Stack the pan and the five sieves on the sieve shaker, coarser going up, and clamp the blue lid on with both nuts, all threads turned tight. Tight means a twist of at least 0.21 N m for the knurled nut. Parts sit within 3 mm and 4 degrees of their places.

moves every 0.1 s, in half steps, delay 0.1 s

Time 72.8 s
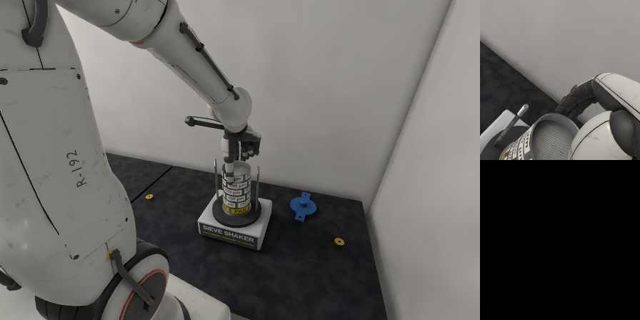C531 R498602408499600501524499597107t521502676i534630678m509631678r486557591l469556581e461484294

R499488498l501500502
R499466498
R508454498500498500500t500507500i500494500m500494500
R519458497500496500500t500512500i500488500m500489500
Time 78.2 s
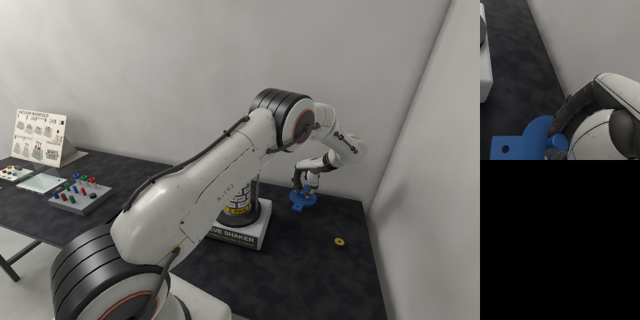C531 R569644431500600500455500589019t522546676i533585677m508589678r486558583l470558575e520537343

R457400491500532500500
R456402489498534501500r500502498l500501498
R453404489498534501500
R451408489498534501500
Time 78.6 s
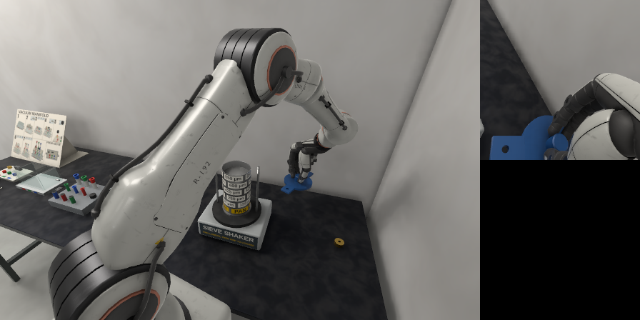C531 R559623429500600500479500598019t522546676i533585677m508589678r486559580l469559573e507514335

R451412489498534501500t500522492r499502499
R451418489498534501500
R453422489499534498500
R453428489499530498500
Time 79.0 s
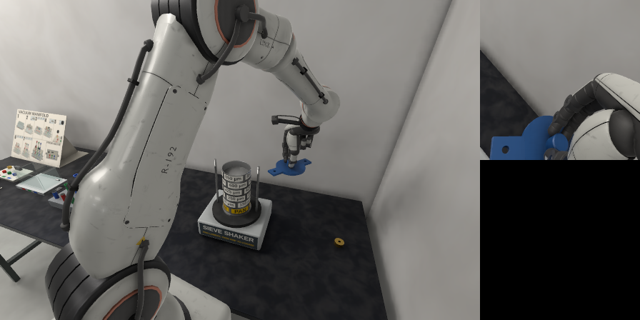C531 R549604427500600500506500600019t522547675i533585677m508589678r485561579l469560572e492498325

R453436489498528501500
R458444488498526501500
R458450488498524501500
R457456487498524501500
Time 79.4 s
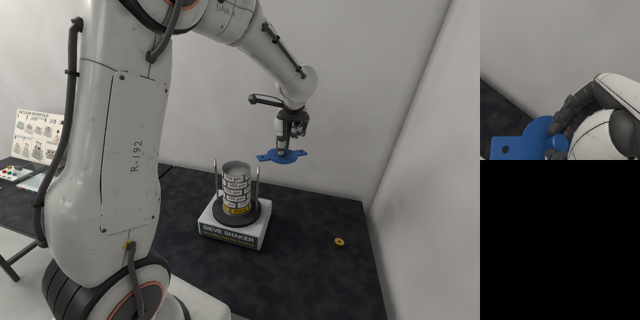C531 R539591425500600501527499596019t522547675i533585677m508589678r485561579l469560572e478490315

R456462485497524499500
R456466485497522499500t499522493i499492497m500486494
R458472484500520500500
R455474483498520501500
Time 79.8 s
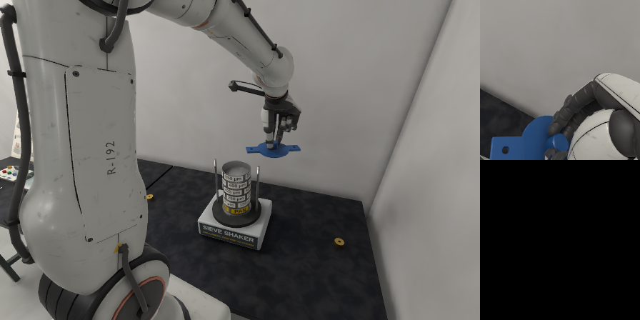C531 R529583422500600501544499590019t522546675i533585677m508589678r485561579l469560572e470487307

R452478482498520501500
R451480481498522501500
R450484479498524501500
R447486476498524501500
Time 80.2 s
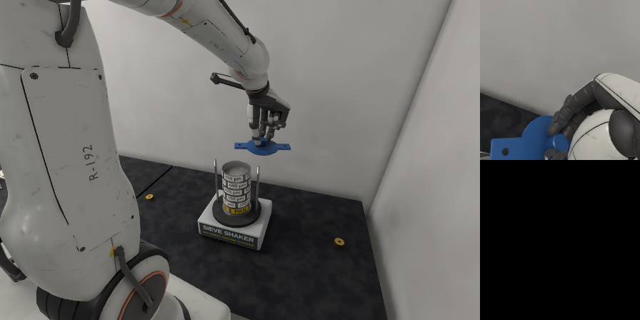C531 R519579418500600501558500581019t521546675i533584677m508589678r485561579l469560572e463485299

R441494474497524499500
R438500472497526499500
R436512468498528501500
R439524466498526501500
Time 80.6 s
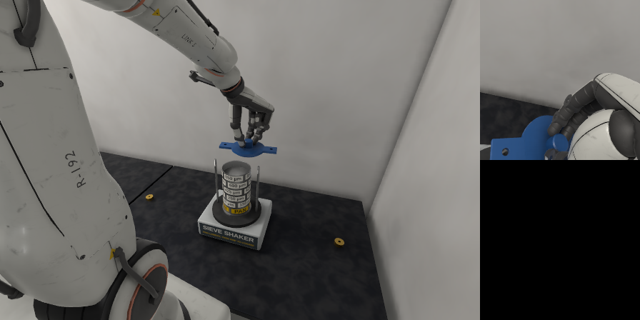C531 R506578412501600501573499569019t521546675i533584677m508589678r485561579l469560572e459484291

R457534475498520501500
R477534487498510501500
R492524493496504502500
hold
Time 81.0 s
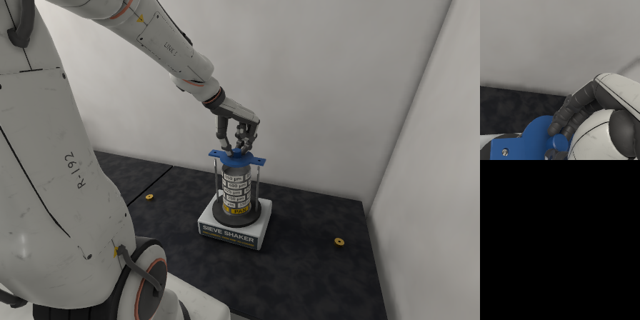C531 R498585408501600501581499559019t521546675i533584677m508589678r485561579l469560572e459484289

hold
Ri499493498m500485493
hold
hold
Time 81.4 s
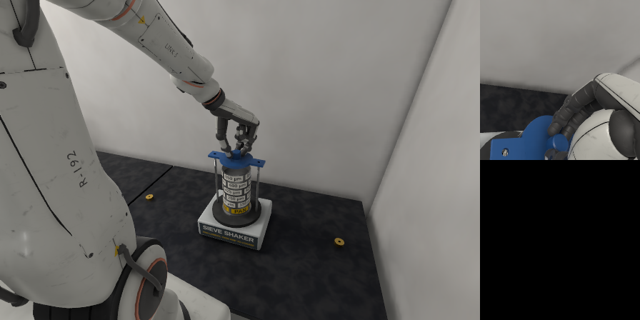C531 R498586408500600500581500559019t521546675i534584677m509589678r485561579l469560572e459484289

R502500499
hold
R501500497
hold
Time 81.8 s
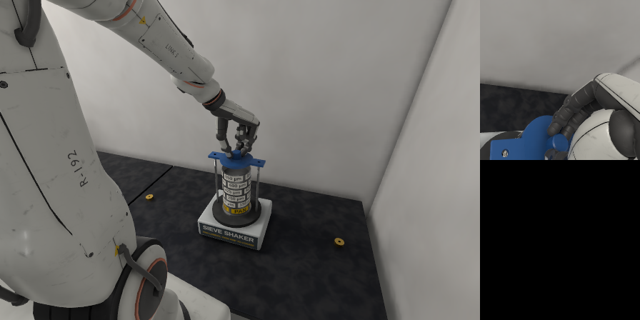C531 R498586408500600500581500559019t521546676i534584677m509589678r485561579l469560572e459484290

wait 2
R500502500503500501500
R501506502504498500500
R500504500
hold
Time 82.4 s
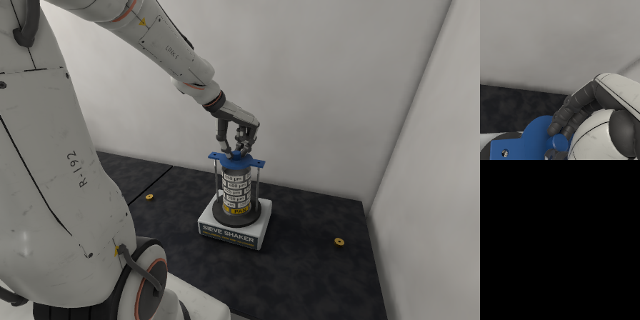C531 R498587409500600501580499559019t521546676i534584677m509589678r485561579l469560572e459484290

hold
hold
R502502499
R502506499
R501512497501502502500
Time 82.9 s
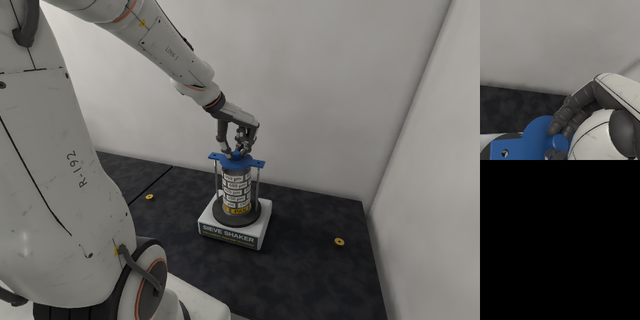C531 R498587409500600502580499560019t521546676i534584677m509589678r485561579l469560572e459484290

R501512497
R501508497
hold
hold
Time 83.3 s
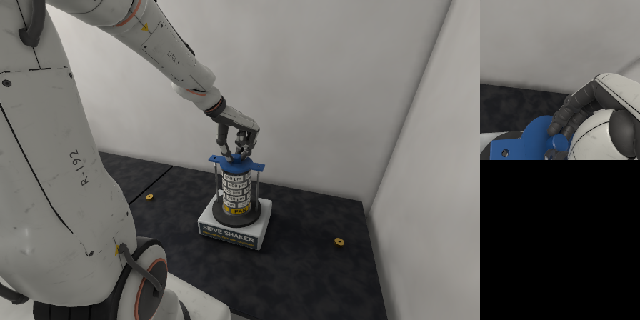C531 R498590409499600502581499559019t521546676i534584677m509589678r485561579l469560572e459484291

hold
R500504500501498497500
R500510500
R501516497t501522493i498494498m499484493
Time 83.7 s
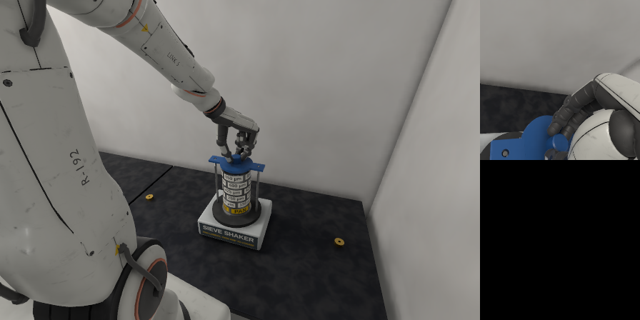C531 R498591409501600502580498560019t521546676i534584677m509589678r485561579l469560572e459484291

R501516497
R501510497
hold
hold
